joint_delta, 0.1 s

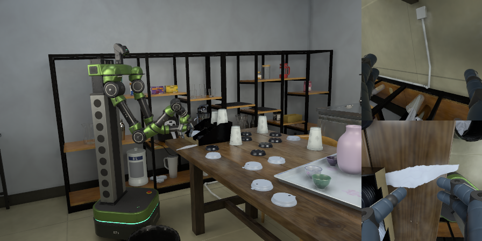R joints -1 21 114 25 -102 152, 573 -168 847, 0 0 -100, -74 -67 0, 45, tips 0 -32 146, 12 30 146, -12 31 147. L joints 20 10 81 1 -101 0, 544 390 564, 47 17 -87, -81 -31 -50, 126, tips 0 75 145, 12 -74 147, -12 -73 147. Torso joints 450. Base. Camera 958 -1989 1276, -22 96 -17, 98 22 -5

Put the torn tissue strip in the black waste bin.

R499497495499508497501t500500500i500500500m500500500 Li500500500m500500500
